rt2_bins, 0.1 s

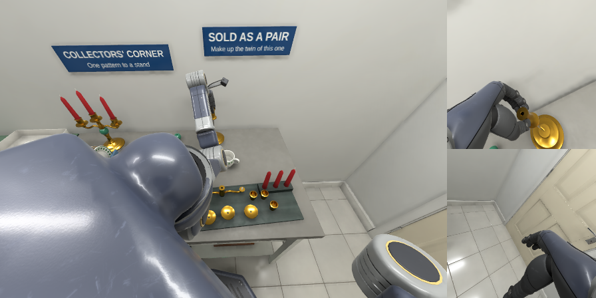R 398 -338 192, 0 0 -100, 100 0 0, 96, tips 15 -12 123, 21 106 124, 4 106 125, -13 107 122, -28 104 102. L 444 691 208, 17 -6 -98, -51 -86 -3, 13, tips 15 -31 124, 24 -59 126, 6 -58 125, -10 -43 56, -22 -42 50. Base. Head 55 46. Camera 80 68 663, 39 57 -72, 82 -57 0

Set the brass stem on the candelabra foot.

0 128 128 128 128 128 128 0 128 128 128 128 128 128 128 128 128 128 128 128 128 128 128 128 128 120 123 119 128 255 128 128 128 128 128 128 128 128 128 128 128 128 128 128 128 128 128 128 128 128
